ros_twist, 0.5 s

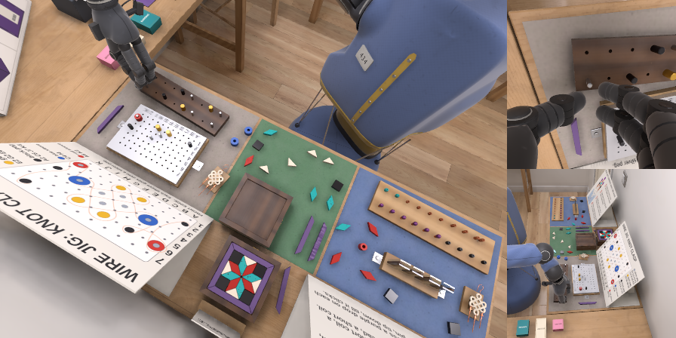R 764 -276 64, 6 25 -97, -38 90 21, 13, tips 0 -18 177, 15 17 178, -15 17 178. Base. Camera 757 255 634, -22 -26 -94, -86 50 6

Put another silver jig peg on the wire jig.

twist: {linear: {x: -0.003, y: 0.002, z: -0.016}, angular: {x: 0.01, y: 0.00, z: 0.00}}
gripper: {position: 0.008}
thumb: {thumb_x: 0.000, thumb_y: 0.008, thumb_z: -0.004}
index: {index_x: 0.000, index_y: -0.007, index_z: -0.001}
middle: {middle_x: 0.000, middle_y: -0.004, middle_z: -0.002}
cmd_vel: {linear: {x: 0.000, y: 0.000}, angular: {z: 0.000}}
